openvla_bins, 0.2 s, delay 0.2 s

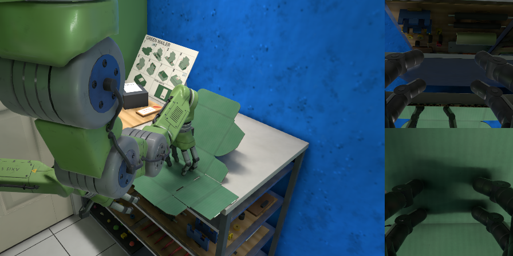R -42 131 1032, -6 87 50, -73 -38 57, 51, tips 18 -34 147, 18 33 147, -18 34 147, -18 -34 147. L -211 224 942, 45 39 81, -72 -37 58, 53, tips 18 35 147, 18 -34 146, -18 -34 147, -18 34 147. Base. Camera 1459, 6 -87 -49

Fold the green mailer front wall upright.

128 128 128 128 128 128 113 128 128 127 128 129 127 128 128 128 128 128 128 132 114 123 127 127 129 107 128 128 128 128 128 128 128 128 128 128 128 128 128 128 128
